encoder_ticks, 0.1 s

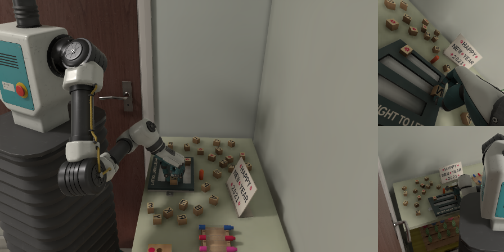R joints -42 22 130 -22 -83 80, 177 -385 861, -7 -4 -100, 45 -90 0, 12, tips 15 27 124, 15 64 125, 7 45 63, -10 42 56, -22 42 51. Torso joints 426. Base. Camera -671 -852 1583, 80 39 -46, 45 -89 2
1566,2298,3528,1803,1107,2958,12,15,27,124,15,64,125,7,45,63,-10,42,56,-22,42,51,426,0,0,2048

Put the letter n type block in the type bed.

1568,2290,3515,1798,1121,2957,0,16,42,120,17,50,121,7,45,63,-10,42,57,-21,41,51,426,0,0,2048
